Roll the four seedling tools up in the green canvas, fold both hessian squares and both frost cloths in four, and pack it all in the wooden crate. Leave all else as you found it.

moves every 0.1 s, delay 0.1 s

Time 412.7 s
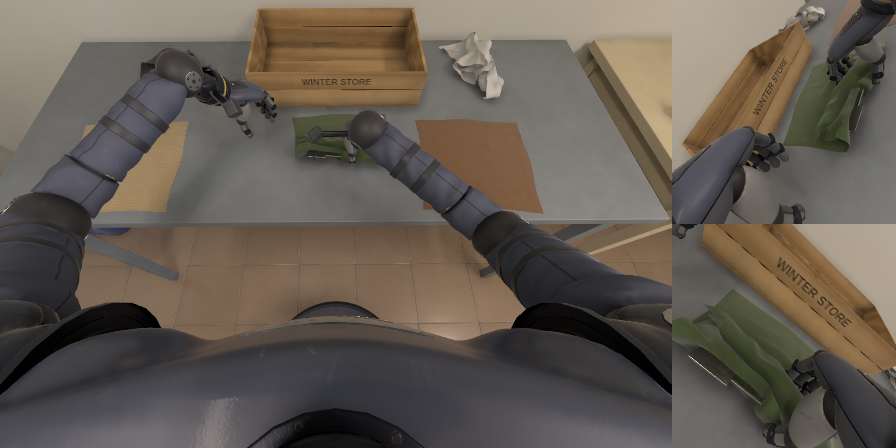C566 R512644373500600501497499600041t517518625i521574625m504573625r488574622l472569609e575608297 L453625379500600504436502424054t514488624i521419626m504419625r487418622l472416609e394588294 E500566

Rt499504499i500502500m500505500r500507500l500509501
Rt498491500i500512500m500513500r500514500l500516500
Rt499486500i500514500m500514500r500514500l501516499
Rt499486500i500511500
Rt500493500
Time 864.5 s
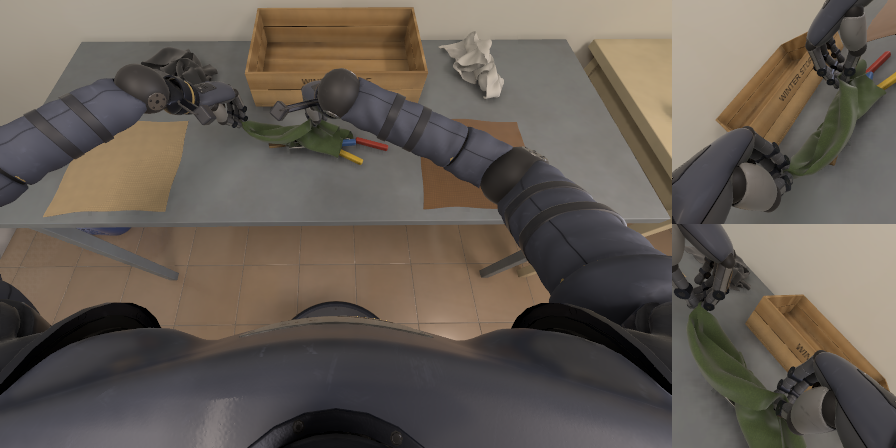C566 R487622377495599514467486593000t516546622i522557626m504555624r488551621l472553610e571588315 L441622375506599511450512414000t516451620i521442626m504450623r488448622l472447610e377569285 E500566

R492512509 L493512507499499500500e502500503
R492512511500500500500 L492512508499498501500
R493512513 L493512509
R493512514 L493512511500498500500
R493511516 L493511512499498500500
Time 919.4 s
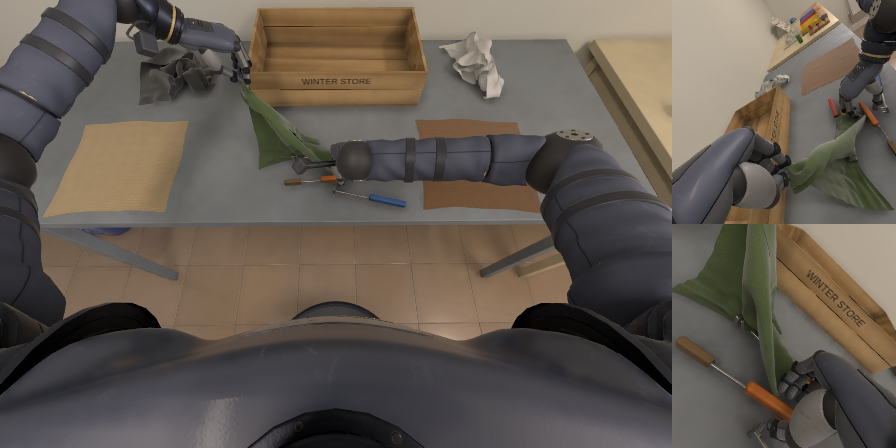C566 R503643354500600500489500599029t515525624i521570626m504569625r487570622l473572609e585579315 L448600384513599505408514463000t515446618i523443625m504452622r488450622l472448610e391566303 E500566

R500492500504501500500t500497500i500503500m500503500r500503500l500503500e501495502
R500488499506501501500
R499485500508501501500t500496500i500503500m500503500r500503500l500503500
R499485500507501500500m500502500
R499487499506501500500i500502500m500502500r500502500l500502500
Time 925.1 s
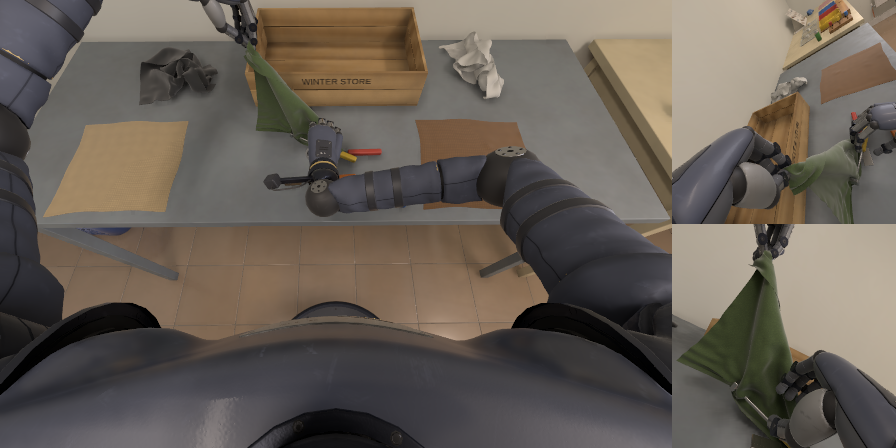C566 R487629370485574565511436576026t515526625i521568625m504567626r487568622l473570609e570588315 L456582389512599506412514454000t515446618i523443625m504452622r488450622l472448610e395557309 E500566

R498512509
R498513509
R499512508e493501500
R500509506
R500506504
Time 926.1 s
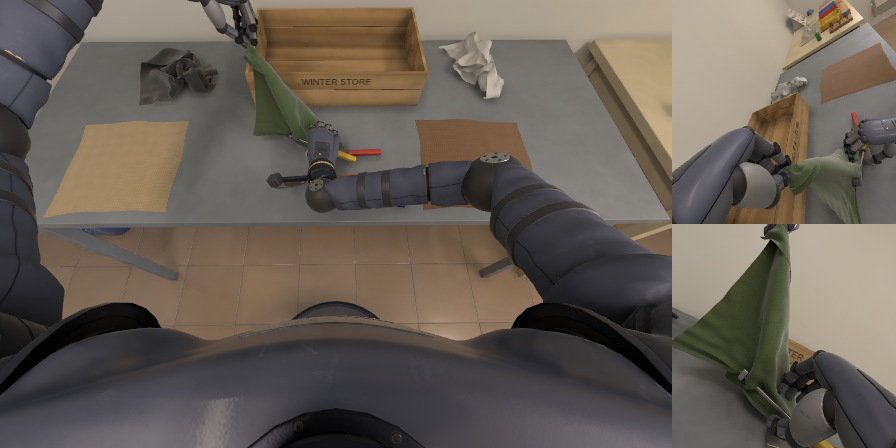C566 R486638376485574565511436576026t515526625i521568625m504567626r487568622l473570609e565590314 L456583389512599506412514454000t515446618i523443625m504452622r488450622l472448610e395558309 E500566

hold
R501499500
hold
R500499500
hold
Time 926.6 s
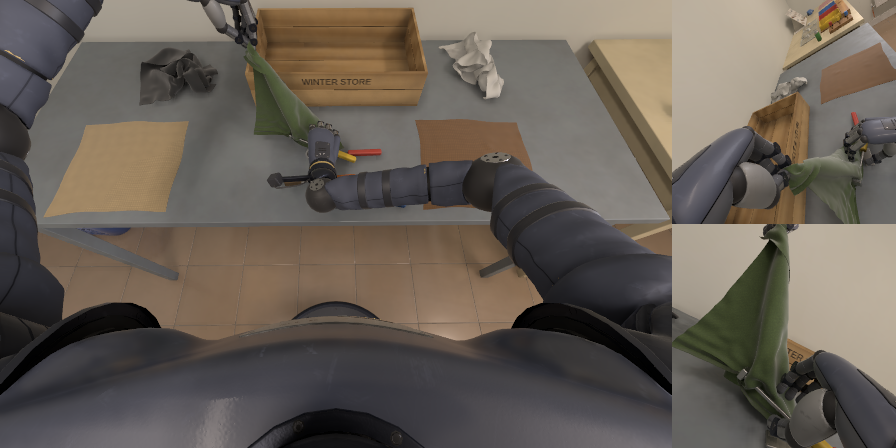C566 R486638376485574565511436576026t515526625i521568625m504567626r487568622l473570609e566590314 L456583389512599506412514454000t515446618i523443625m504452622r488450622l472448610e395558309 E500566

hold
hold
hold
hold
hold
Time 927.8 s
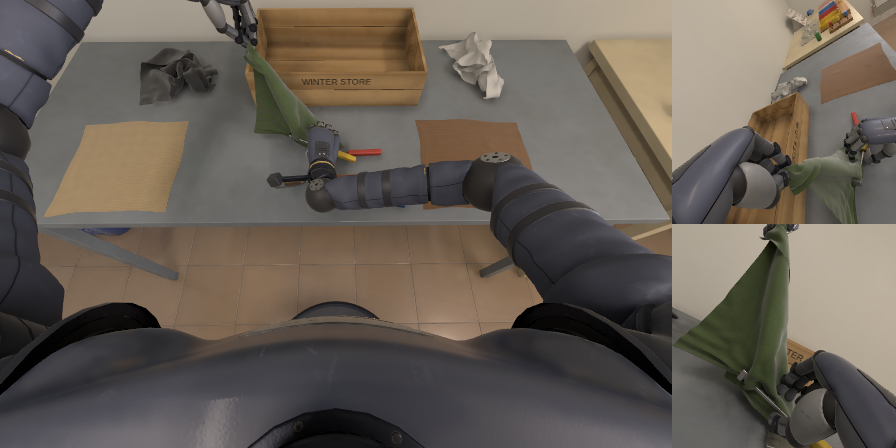C566 R486638376485574565511436576020t515530624i521566625m504565625r487564622l473566610e566590314 L456583389512599506412514454000t515446618i523443625m504452622r488450622l472448610e395558309 E500566

Rt501513496i500493498m500495499
Rt500499500i500499500m500499500r500497500l500498500
Rt500504500i500499500m500499500r500498500l500499500
Rt499494502i500502501r500501500l500501500
Rt500501500i500499500m500499500r500498500l500498500
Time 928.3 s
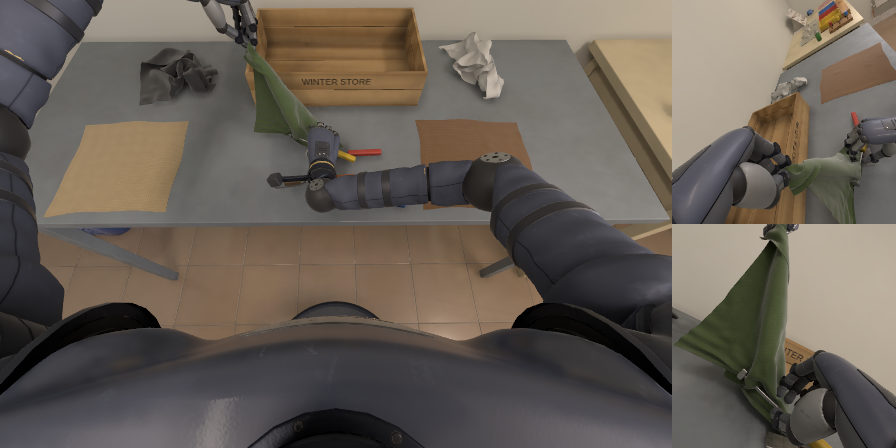C566 R486638376485574565511436576011t515536623i521562625m504562625r487560622l473563610e566590314 L456583389512599506412514454000t515446618i523443625m504452622r488450622l472448610e395558309 E500566

Rt501511496i500494498m500496499r500497500l500497500
Rt500501501i500497501m500497501r500498500l500498500
Rm500498501
Ri500500501
Rt501508498i500496499m500496499r500496500l500495500
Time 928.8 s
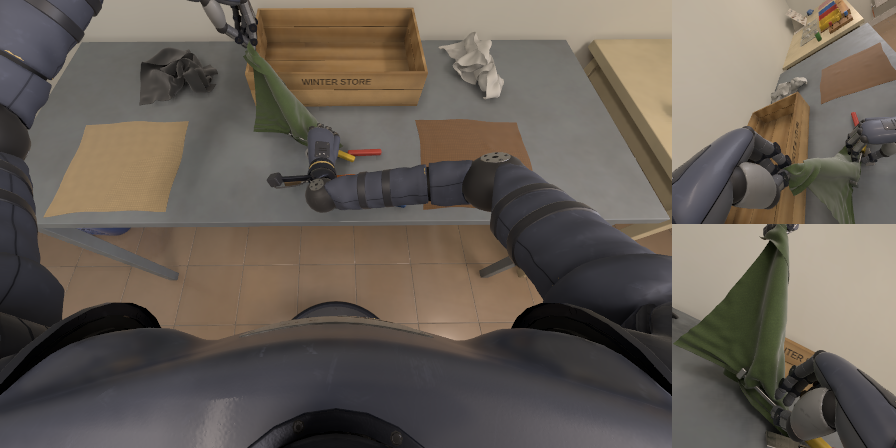C566 R486638376485574565511436576008t515536624i521559626m504559626r487558622l473560610e566590314 L456583389512599506412514454000t515446618i523443625m504452622r488450622l472448610e395558309 E500566

Rt500503500i500496500m500496500l500496500
Rt500503500i500496500m500495500r500494500l500494500
Rt499495501i500496500m500495500r500500499l500494500
Ri500495500m500495500l500494500
Ri500495500m500495500l500495499
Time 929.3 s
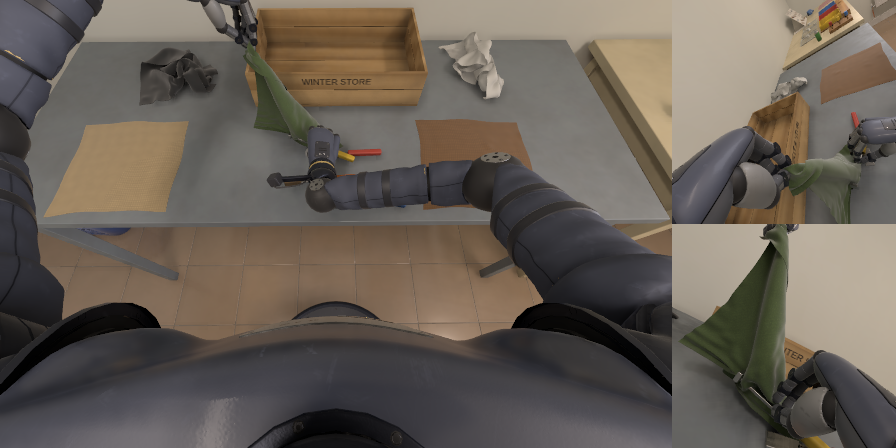C566 R486638376485574565511436576000t515537624i521553625m504551625r487555621l473551610e566590314 L456583389512599506412514454000t515446618i523443625m504452622r488450622l472448610e395558309 E500566

Ri500495499m500495500
Rt500501500i500497499m500499500
Rt501511497i499495498m500498498
Rt501509498i499498499m500499499
Ri500497499
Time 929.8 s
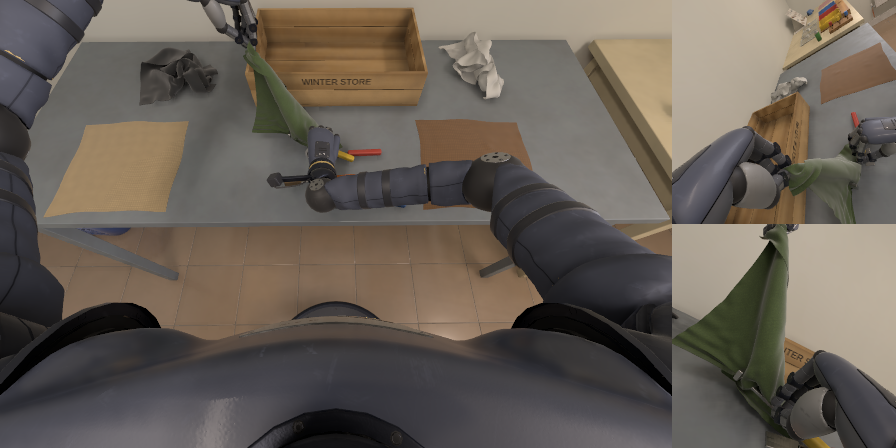C566 R486638376485574565511436576000t515539624i521549625m504548625r487556621l473548609e566590314 L456583389512599506412514454000t515446618i523443625m504452622r488450622l472448610e395558309 E500566

Rt501507498
Rt501508497i500495498m500498499
Rt501509497i499494498m500497499
Rt502510496
Rt502511496i499493497m501497498r501499500
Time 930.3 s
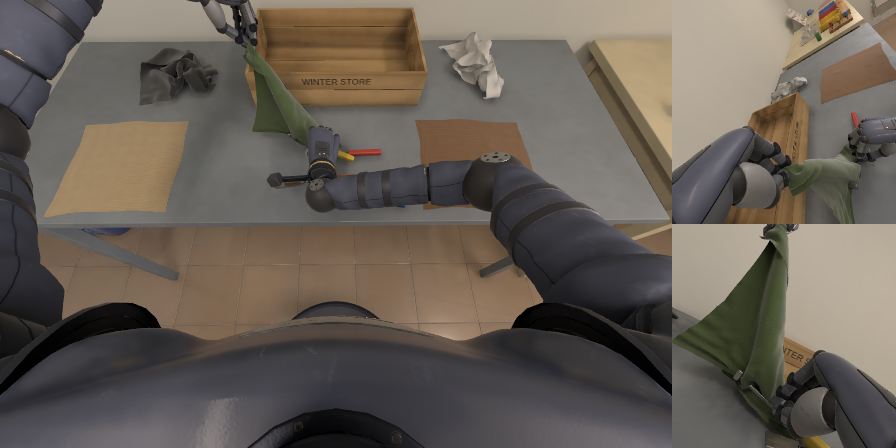C566 R486638376485574565511436576000t515541623i521549625m504547625r487556621l473548609e566590314 L456583389512599506412514454000t515446618i523443625m504452622r488450622l472448610e395558309 E500566

Rt502512496i499492497m501496498
Rt502513495i499491496
Rt502514495r500499500
Rt502515494i498490496m500495497
Rt502516494
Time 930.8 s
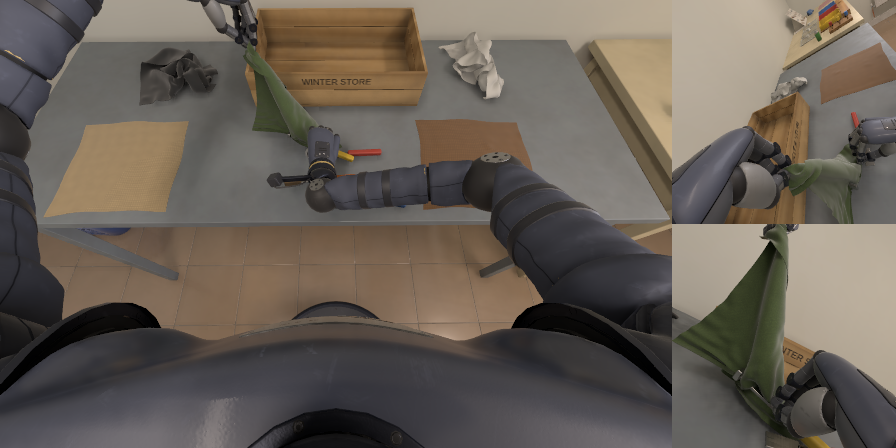C566 R486638376485574565511436576000t514542623i521549625m504547625r488554621l473548609e566590314 L456583389512599506412514454000t515446618i523443625m504452622r488450622l472448610e395558309 E500566

Rt503517493i499489495r500499500
Rt503519492i499488495m501494497
R500500499t504520492i499487495r500498499
R501501497500500499500t504520491m502493496 L500498500
R501502494499500498500t504521491i498486494 L500497501
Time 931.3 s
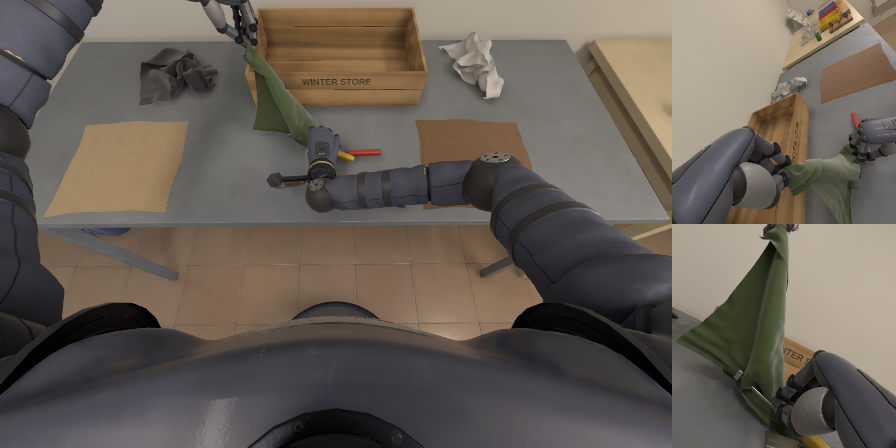C566 R486638375485575565511436576000t514543623i524546624m504548626r488553621l473548609e566590314 L455582389512599506412514454000t515446618i523443625m504452622r488450622l472448610e395557309 E500566

R502503491498500497500t504522490m501491496 L500495501
R503503489497500497500t504523489m500490495 L501494501
R503504488497500497500t504524489i495490495 L501493501
R503505488497500497500 L500493501
R503505489497500496500i496487494e501499501 L500493502
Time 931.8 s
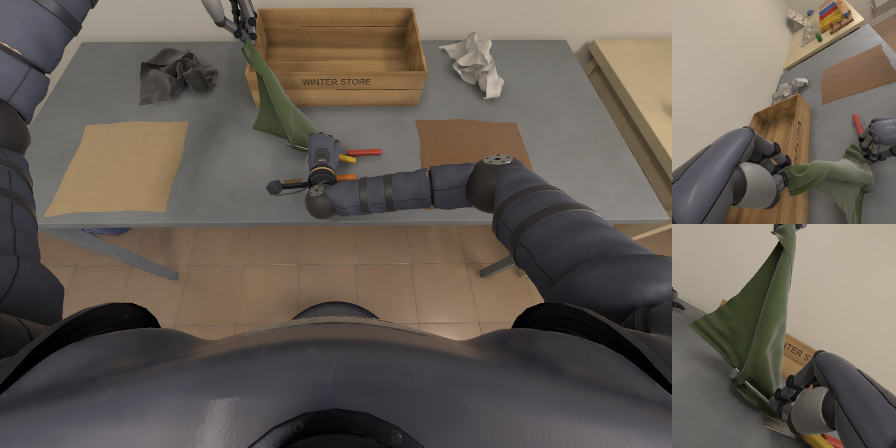C566 R487639370489578562507439579000t513544623i519549625m508550627r487555621l473548609e567591313 L456580390512599506412514454000t515446618i523443625m504452622r488450622l472448610e396556310 E500566

R503505490498500497500i500483492 L500494502
R502504493498500498500t505524488 L500496501
R502504495498500498500 L500496500
R501502497
L500499500
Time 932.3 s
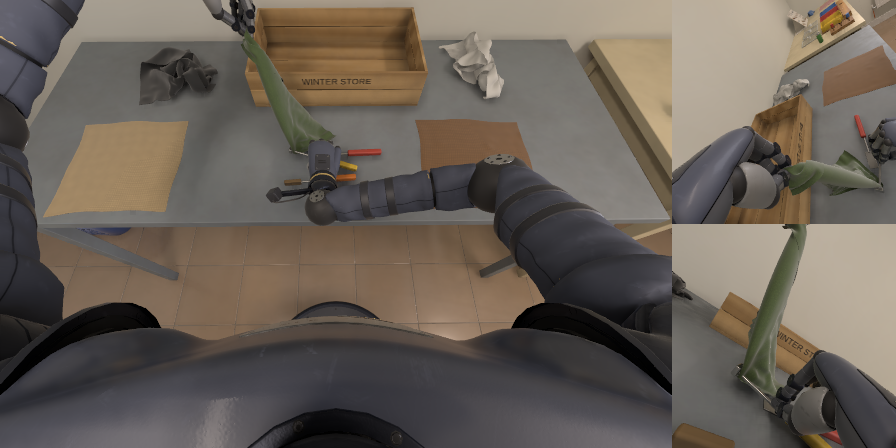C566 R488640366493580559504441580000t513544623i521548625m508551628r488554621l473548609e567591314 L456577390512599506412514454000t515446618i523443625m504452622r488450622l472448610e396555310 E500566

hold
hold
hold
hold
hold
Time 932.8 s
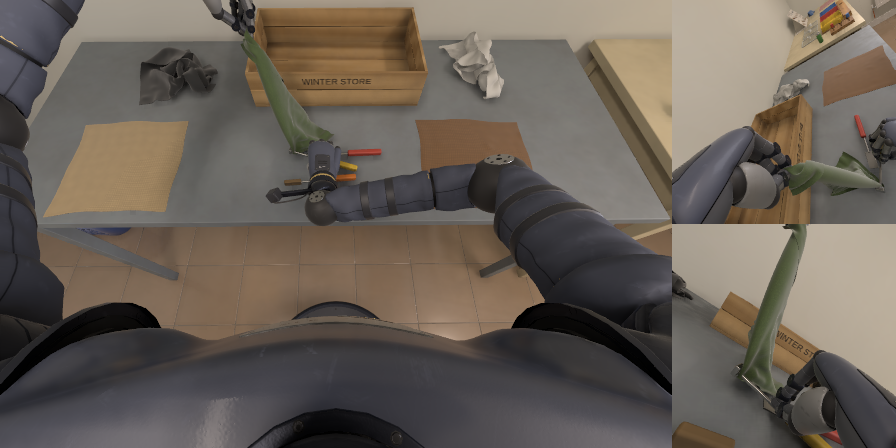C566 R488640366493580559504441581000t513545623i521548625m508551628r488554621l473548609e568591314 L456578391512599506412514454000t515446618i523443625m504452622r488450622l472448610e396555310 E500566

hold
hold
hold
hold
hold
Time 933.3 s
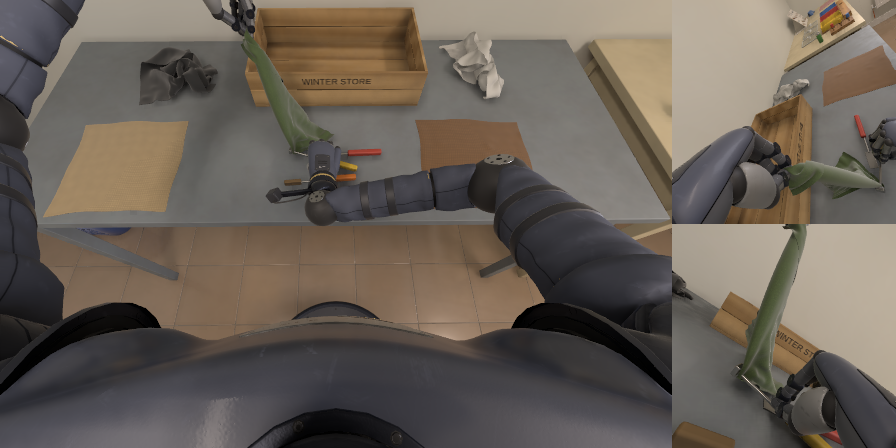C566 R488640366493580559504441581000t513545623i521548625m508551628r488554621l473548609e568591314 L456578391512599506412514454000t515446618i523443625m504452622r488450622l472448610e396555310 E500566

hold
hold
hold
hold
hold
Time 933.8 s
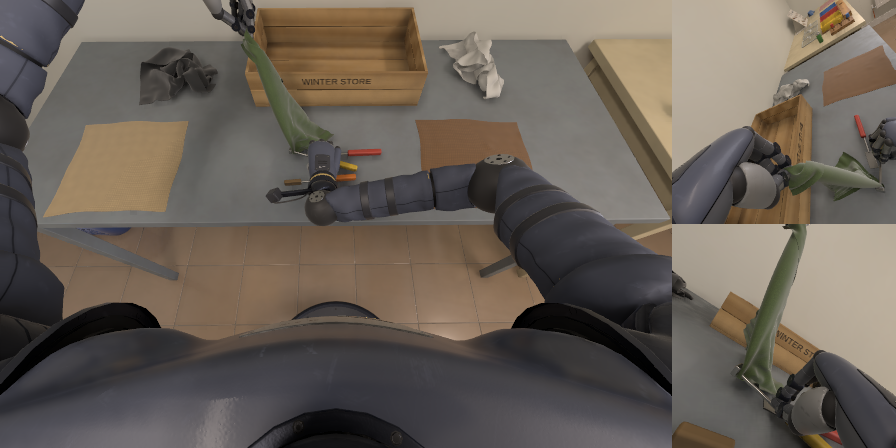C566 R488640366493580559504441581000t513545623i521548625m508551628r488554621l473548609e568591314 L456578391512599506412514454000t515446618i523443625m504452622r488450622l472448610e396555310 E500566

hold
hold
hold
hold
hold
hold
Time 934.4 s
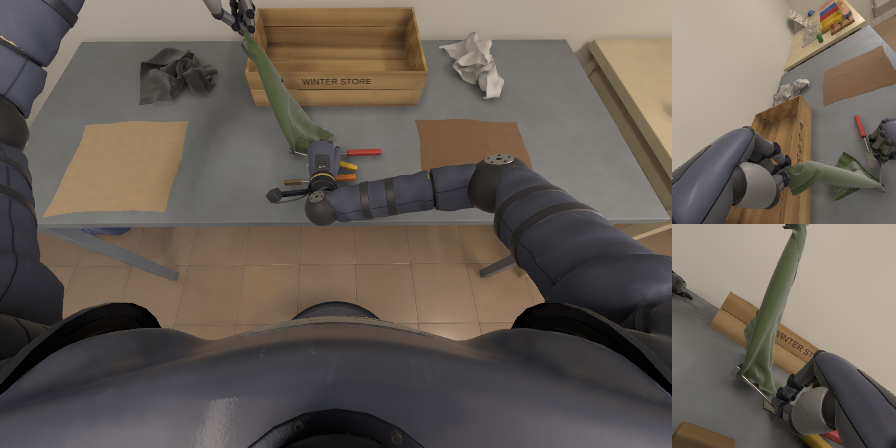C566 R488640366493580559504441581000t513545623i521548625m508551628r488554621l473548609e568591314 L456578391512599506412514454000t515446618i523443625m504452622r488450622l472448610e396555310 E500566

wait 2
L500496500
L500493500
L500490500
L500488500
L501488500
L501489500
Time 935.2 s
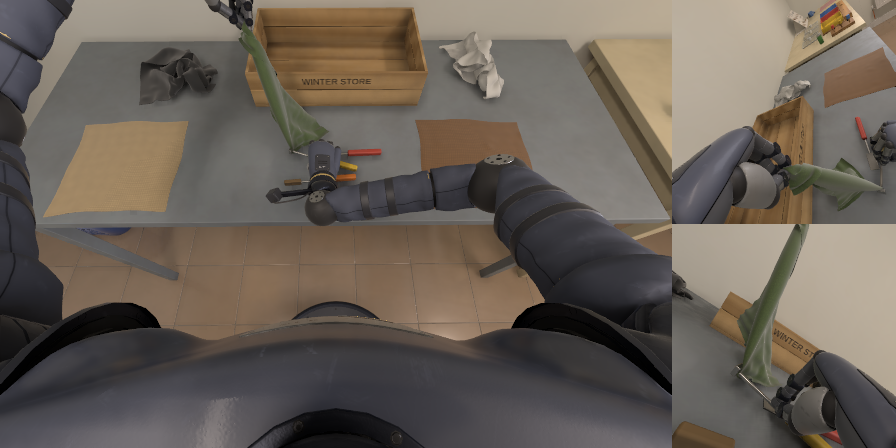C566 R488640366493580559504441581000t513545623i521548625m508551628r488554621l473548609e568591314 L455574391512599506412514454000t515446618i523443625m504452622r488450622l472448610e397553311 E500566

L500491500
Rt505521490i499486494m496490494l500501500 L500495500
Rt505522490i499488494m496492494l500504500 L500497500
Rt505519491i500489494m498493494
Rt507514494i502492496m501495495
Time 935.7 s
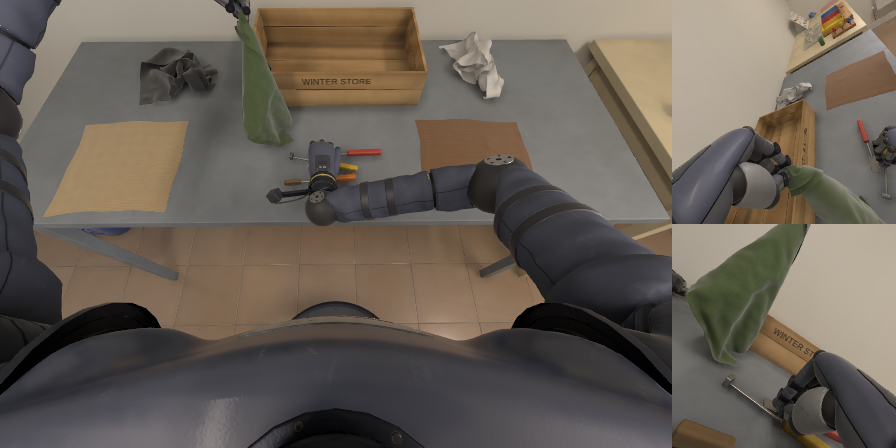C566 R488641366493580559504441581000t510545622i518548624m503551627r488552620l473551609e568591313 L455570391512599506412514454000t515446618i523443625m504452622r488450622l472448610e397552311 E500566

Rt507518492i501490495m502493495
Rt506520490i498488494m501491495
hold
Rt504511495i498492497m500494497
Rt503502499i499497500m501496499r500501501
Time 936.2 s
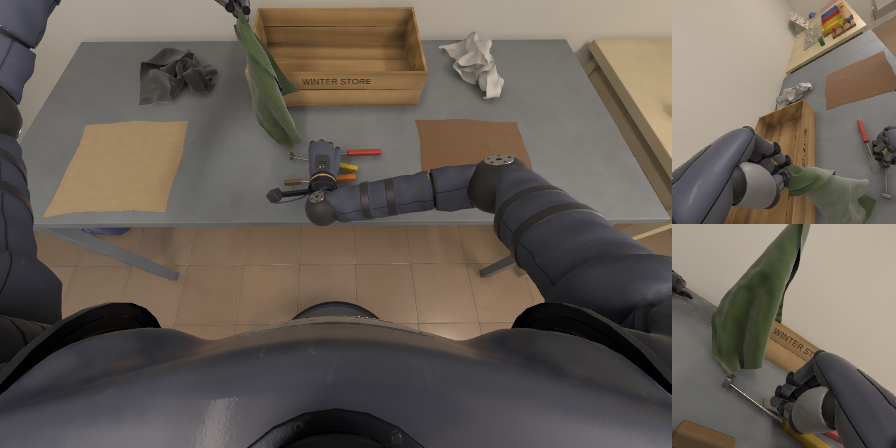C566 R488641366493580559504441581000t512548621i522548624m503552626r488552620l473552609e568591313 L456570391512599506412514454000t515446618i523443625m504452622r488450622l472448610e397552311 E500566

Rt502495502i499501501m501498500r500502501
Rt502496501
Rt502497500i500501500m500499499
Rt502498500
Rt502499500
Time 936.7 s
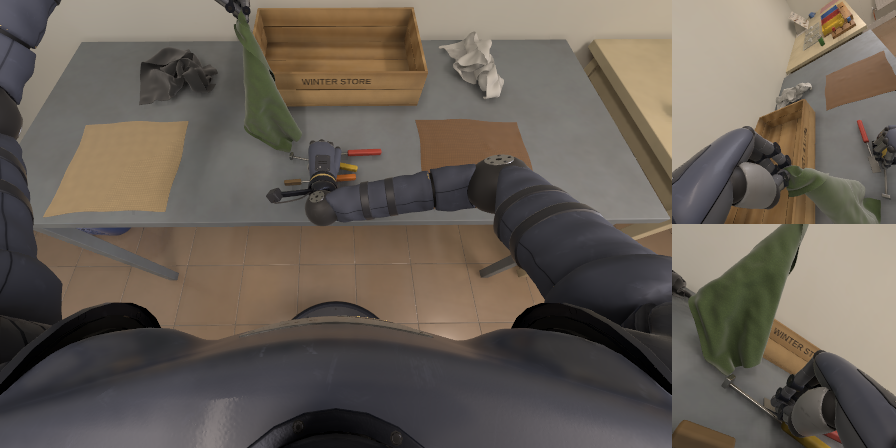C566 R488641366493580559504441581000t512543622i522548625m503551626r488554621l473552609e568591313 L456570391512599506412514454000t515446618i523443625m504452622r488450622l472448610e397552311 E500566

hold
Rt502500500i501503501
Rm501499499
hold
hold
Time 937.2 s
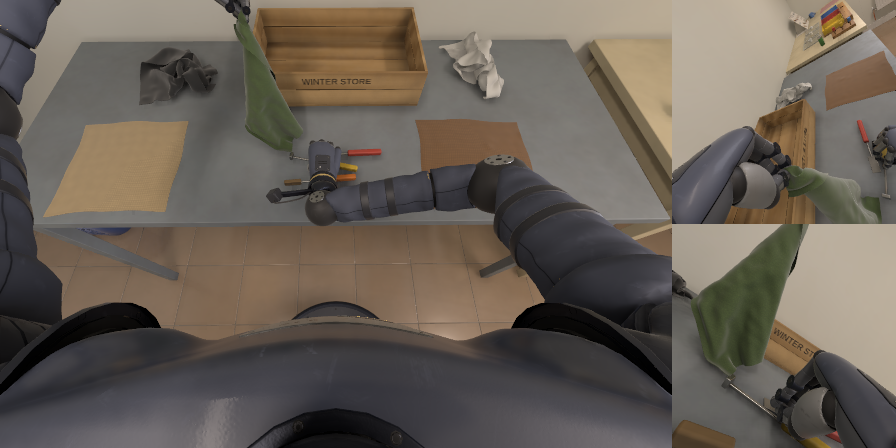C566 R488641366493580559504441581000t512543622i522548625m503551626r488554621l473552609e568591313 L456570391512599506412514454000t515446618i523443625m504452622r488450622l472448610e397552311 E500566

hold
R501496500498500500500t501499500i501503501l500501500 L496497496501498499500
R502492499496500499500t501497501i501506502m500501500r500501500l500503500 L491493492501496498500
R503488498494500499500t501490501i501513502m500508500r500506500l499507500 L486491488502494497500e479499483
R504486498492500499500t500492501i500510501m500506500r500503500l500506500 L484490486502492496500
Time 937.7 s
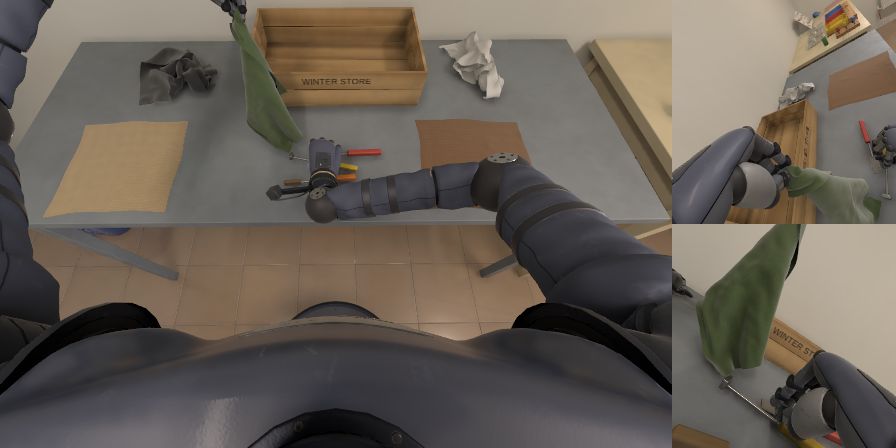C566 R489639365493583555504445583000t513541622i523551626m504552625r488555621l473555609e569589314 L453568388514599508415516451000t515446618i523443625m504452622r488450622l472448610e392552307 E500566

R506487498491500499500t500487501i500512500m500512500r500510500l500511500 L484490486502493496500
R508491498490500498500t501497501i500507500m500503500r500503500l500505500 L485492488502494497500
R509492498490500498500t501491501i499512499m500509500r500509500l500510500 L486494490502494497500
R510493497490500499500t501498500i499504499m500503500r500502500l500503500e510488504 L486494490501495497500
R511493496490500499500t501491500i499510499m500510500r500510500l500510500 L487494490502496497500
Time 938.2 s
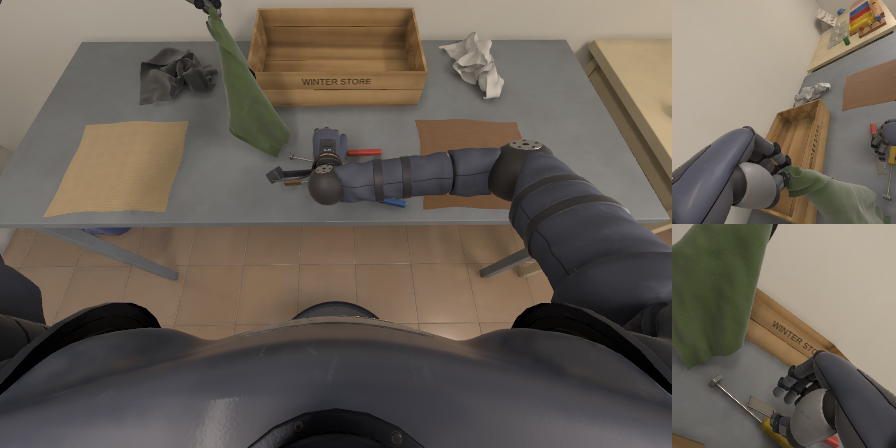C566 R493634364496591542503459591019t513529624i522564627m504563625r488564621l472566609e574585316 L445564382518597514422523442000t515446618i523443625m504452622r488450622l472448610e383552298 E500566

R513493496490500499500t501498500i500502499m500502500r500502500l500502500 L487495490502495497500
R515495496489500499500t501492500i499508499m500509500r500509500l500509500 L488496490502495497500
R516495496489500498500t501497501i499502500m500503500r500503500l500503500 L488495491502496498500
R518496496488499498500t500490501i499510500m500511500r500511500l500510500 L489496492501497498500
R518497495488499499500t500497500i500503500m500503500r500503500l500503500 L489497493501497498500
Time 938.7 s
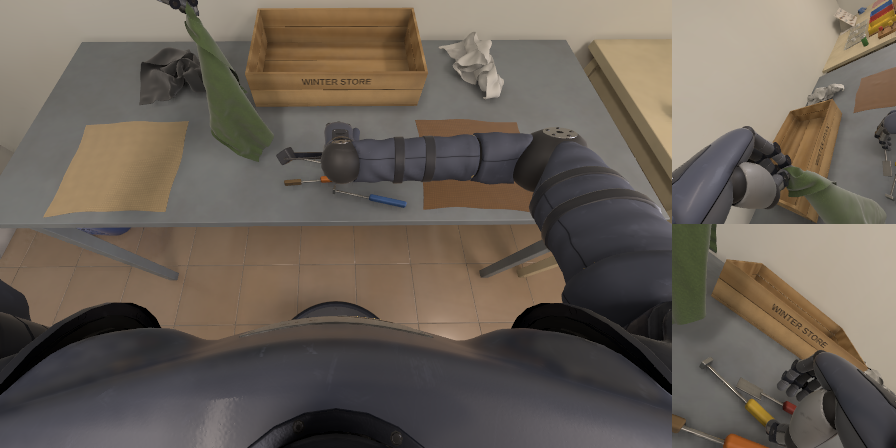C566 R501631361498598520502480598039t515519625i521574626m504574625r488574621l472577609e583578317 L438561377522595520430530436000t515446618i523443625m504452622r488450622l472448610e375553288 E500566

R518498495489500499500t500490500i500510500m500510500r500510500l500509500e515489499 L490498494502497498500
R516498495490500499500t500498500i500502500m500501500r500501500l500502500 L492498496502498498500
R513499496492500499500t500491500i500509500m500509500r500509500l500508499 L494500497501499499500
R510499498494500500500t500490500i500510500m500510500r500510500l500509498 L496500498t505478486
R506499499 L498500499
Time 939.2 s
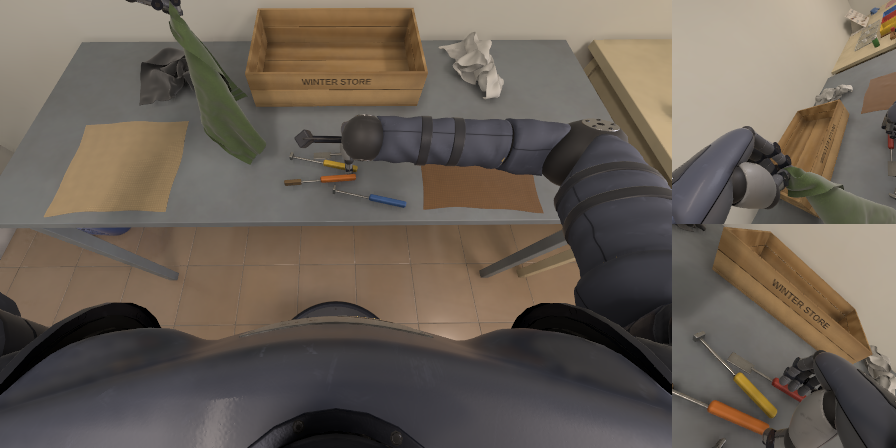C566 R509630358500600503501497600057t515511625i521583626m504583626r488583622l472586609e589575316 L433560375524594523433534434000t515446618i523443625m504452622r488450622l472448610e373553283 E500566

hold
Rl500500501
hold
Rl500499500
Rl500501500
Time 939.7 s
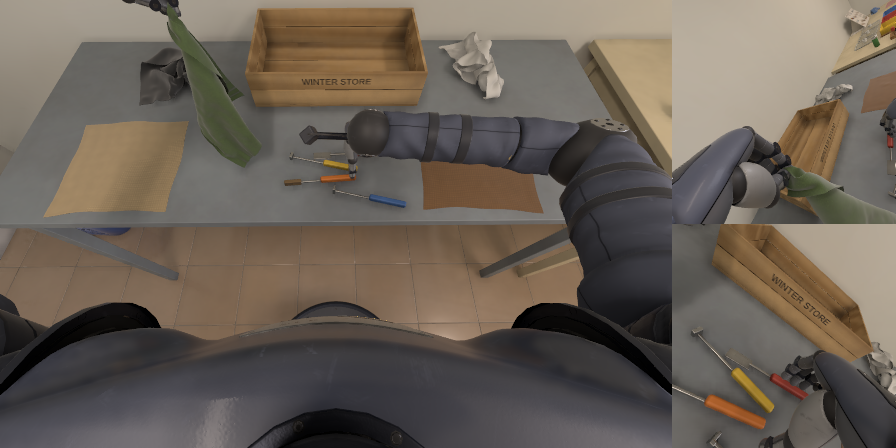C566 R511630357499600500501500600075t515502625i521592626m504592626r488592622l473592608e590574315 L433560374524594523433534434000t515445618i523443626m504452622r488450622l472448610e373553283 E500566

hold
hold
hold
hold
hold
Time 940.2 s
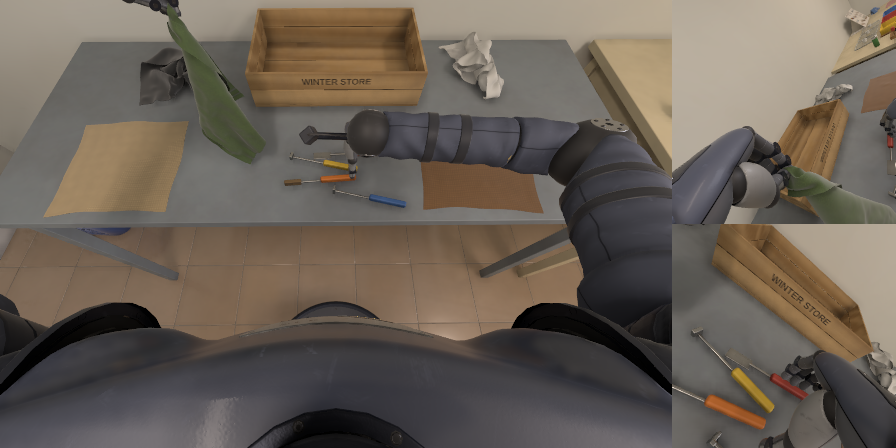C566 R511630357500600500501500600075t515502625i521592626m504592626r488592622l472594608e590574315 L433560374524594523433534434000t515445618i523443626m504452622r488450622l472448610e373553283 E500566

L500499500501499500500
hold
L500500499500500500500
hold
hold
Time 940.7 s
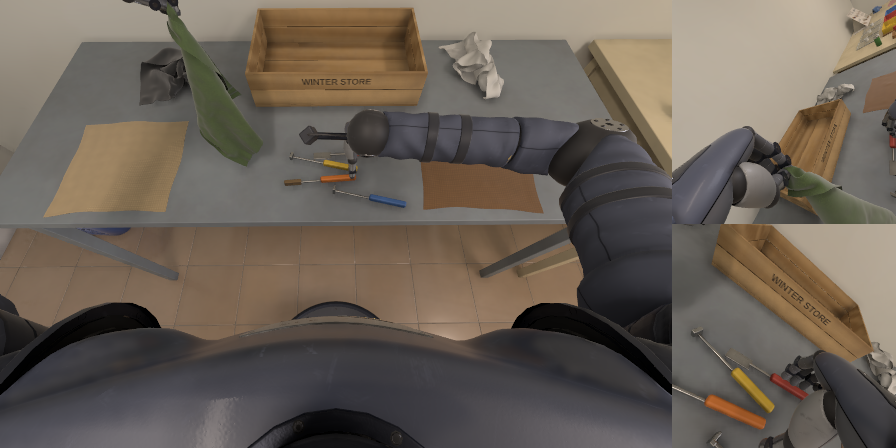C566 R511630357500600500501500600075t515502625i521592626m504592626r488592622l472594608e590574315 L433560374524594524433534434000t515445618i523443626m504452622r488450622l472448610e372553282 E500566

hold
hold
hold
hold
hold
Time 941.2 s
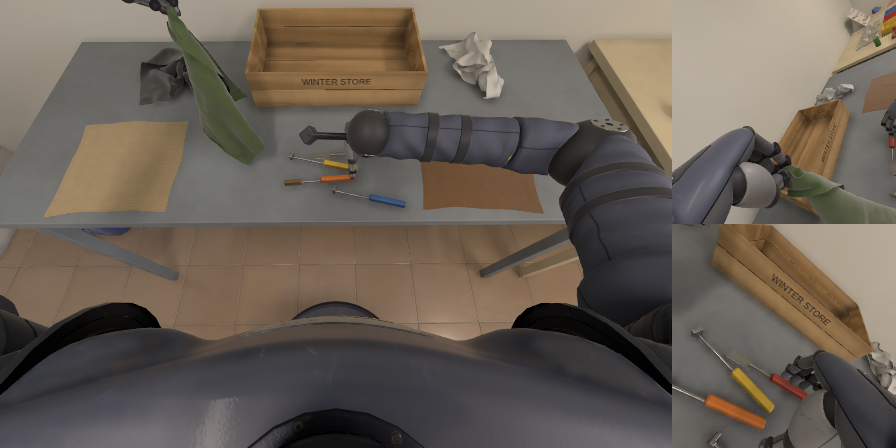C566 R511630357500600500501500600075t515502625i521592626m504592626r488592622l472594608e590574315 L433560374524594524433534434000t515445618i523443626m504452622r488450622l472448610e372553282 E500566

hold
hold
hold
hold
R499501500t500499500i500501500m500499500r500499500l500499501
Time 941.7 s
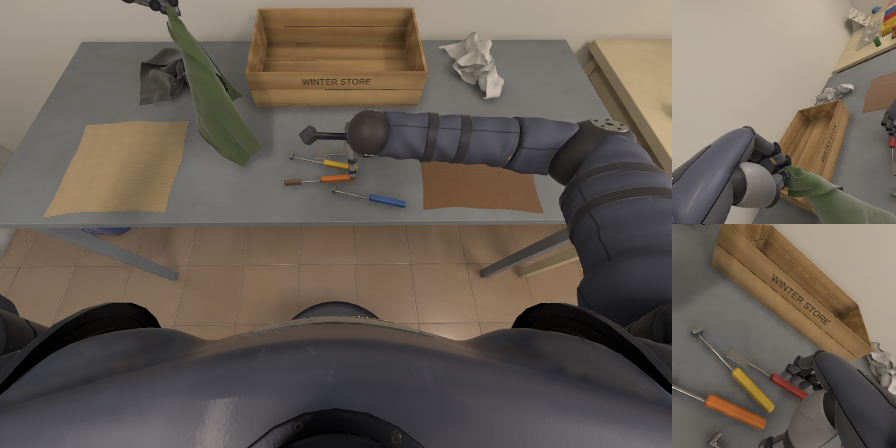C566 R511630357500600500501500600075t515502625i521592626m504592626r488592622l472594608e590574315 L433560374524594524433534434000t515445618i523443626m504452622r488450622l472448610e372553282 E500566

R492505501500501500500t500501500
R484511502500503500500t501507500i500498500m500498499r500496500l500497501
R479515502500504499500t500503500m500497500r500497500
R478518502500504500500t500503500i500497500m500497500r500497500
R485518502500503500500i500497499r500499500
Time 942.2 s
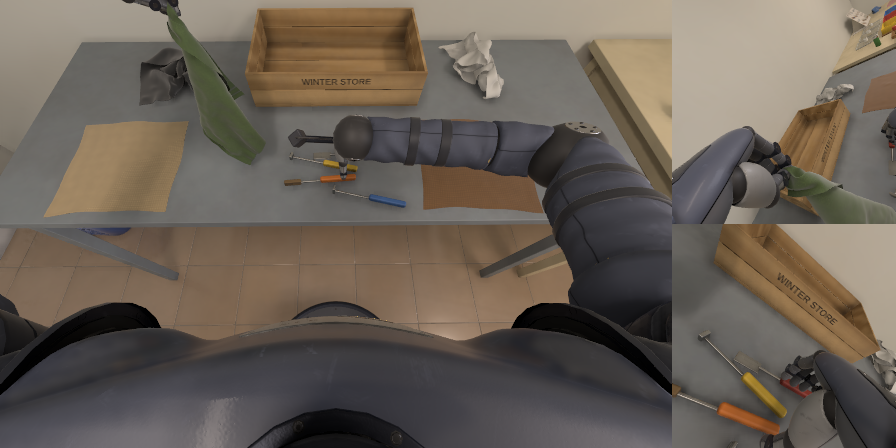C566 R503635358500600500505500600069t515506625i521590626m504589625r488589622l473589609e580579317 L433560374524594524433534434000t515445618i523443626m504452622r488450622l472448610e372553282 E500566

R495516501i500501500e491506500
R500514500t500509500i500497500m500497500e497504499
R500512500t500502500m500499500e499504499
R500509499t500508500i500492500m500497500
R500505500t500495500i500501500m500501500
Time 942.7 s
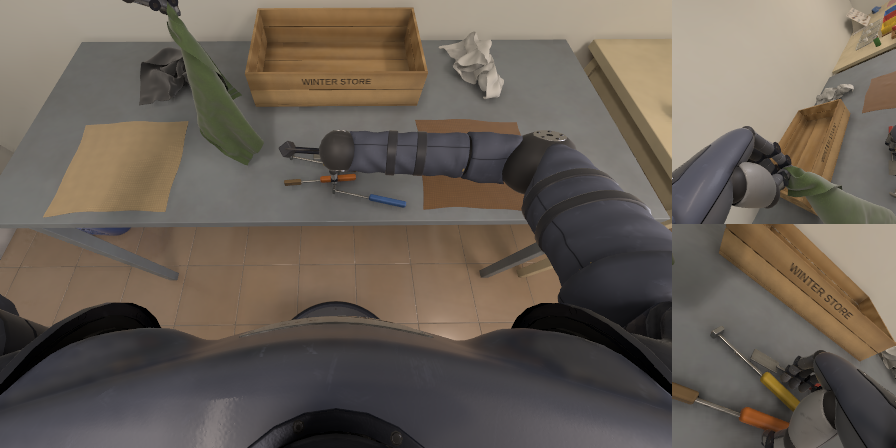C566 R501643359500600500507500600060t515511625i521587626m504586625r488588622l473588609e577581317 L433560374524594524433534434000t515445618i523443626m504452622r488450622l472448610e372553282 E500566

hold
R500501500
Rt500501500i500498500m500498500r500497500l500498500
Rt500504500m500498500
Rt500501500m500498500l499500499
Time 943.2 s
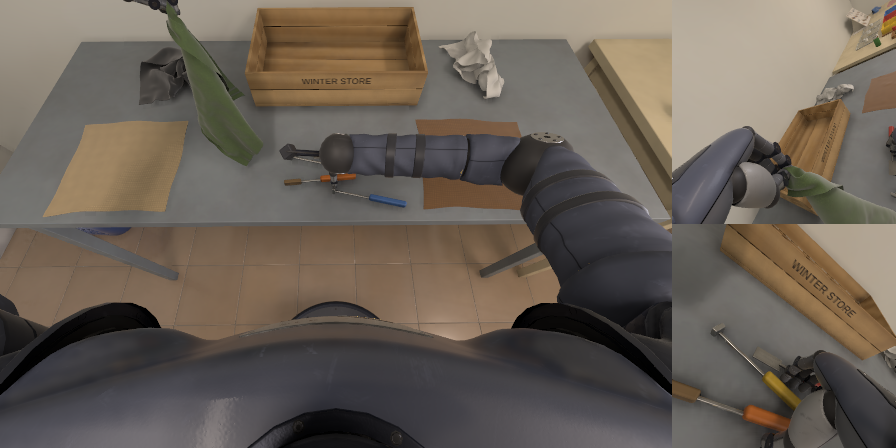C566 R501644359500600500507500600064t515507625i521587626m504586625r488587622l473587610e577582317 L433560374524594524433534434000t515445618i523443626m504452622r488450622l472448610e372553282 E500566

Rt500503500i500498500m500498500r500499500l499502499 L500500500
Rt500509499i500495499m500496499r500496500l499500499
Rt500502500i500497500m500497500l499502498
Rt500501500i500498500l499502498
Rt500498500l500497499
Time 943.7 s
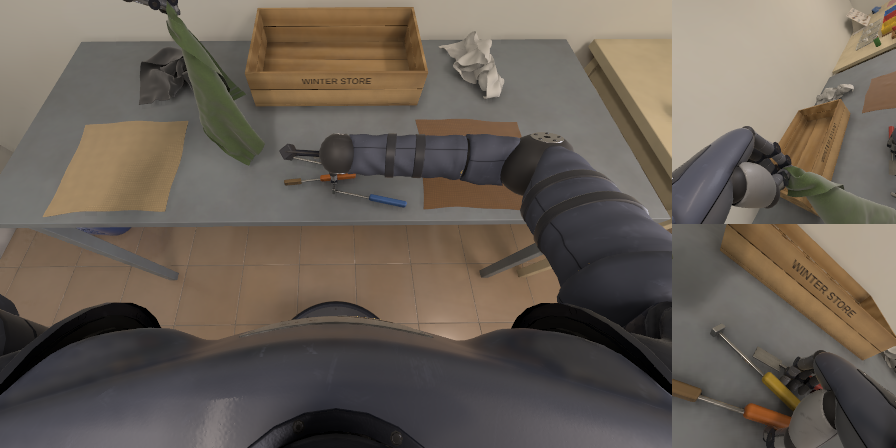C566 R501644359500600500507500600052t515514625i521581625m504582625r488582622l473583611e577582317 L433560374524594524433534434000t515445618i523443626m504452622r488450622l472448610e372553282 E500566

Rt500502500i500497500m500497500r500497500l499500499
Rt500505500m500498500l500498500
Rt500502500m500498500
Rt500506499i500496500m500498500l500499500
Rt500502500m500496500r500497500l500497500
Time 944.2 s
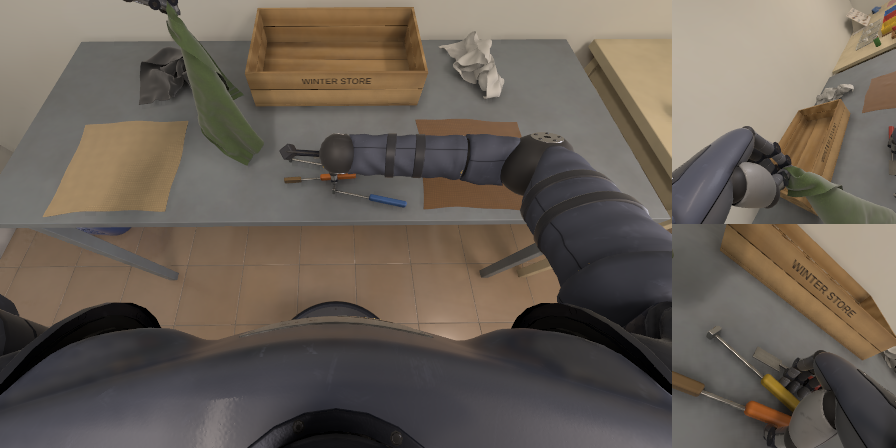C566 R501644359500600500507500600048t515516625i521579625m504579625r488579622l473581609e577582317 L433560374524594524433534434000t515445618i523443626m504452622r488450622l472448610e372553282 E500566

Rt500504500m500499500
Rt501510498i500495499m500497499r500494500l500495500
Rt501517497i500491499m500495499r500496500
Rt501518496i500490498m500494499
Rt501514496i500491498m500494499r500495500l500495500
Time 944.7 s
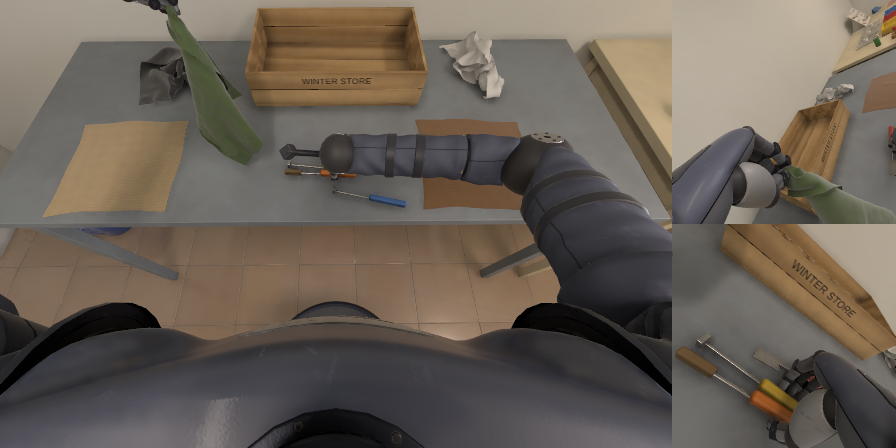C566 R501644359500600500507500600028t516529623i521571625m504573624r488573622l473576609e577582317 L433560374524594524433534434000t515445618i523443626m504452622r488450622l472448610e372553282 E500566

Rt499494502i500501501m500502501r500496500l500496500
Rt500499501i500498500m500501501r500498500l500496500
Rt500508498i500495499m500499500
Rt501517495i500491498m500496499r500497499
Rt501512497i500493499m500497499
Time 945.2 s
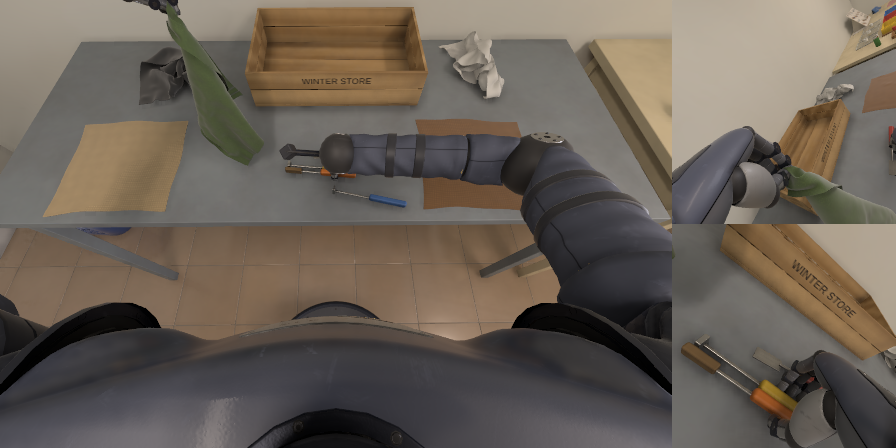C566 R501644359500600500507500600029t515528624i521571625m504573625r488571622l473571609e577582317 L433560374524594524433534434000t515445618i523443626m504452622r488450622l472448610e372553282 E500566

Rt501512496i500491498
Rt501513496m500497499
Rt501516495i499488497m500495499l500498500
hold
Ri500489498
hold
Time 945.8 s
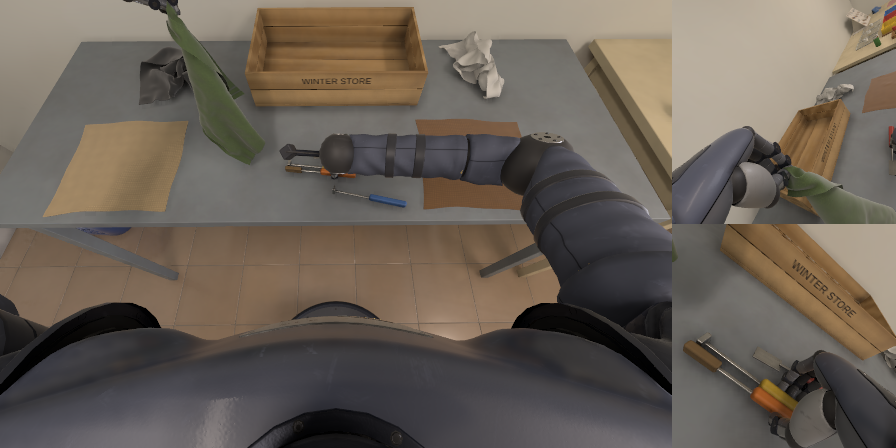C566 R501644359500600500507500600026t516529623i520570625m504570625r488570621l473569609e577582316 L433560374524594524433534434000t515445618i523443626m504452622r488450622l472448610e372553282 E500566

Rm501497499
hold
hold
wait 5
Rt500516496i499489497
hold
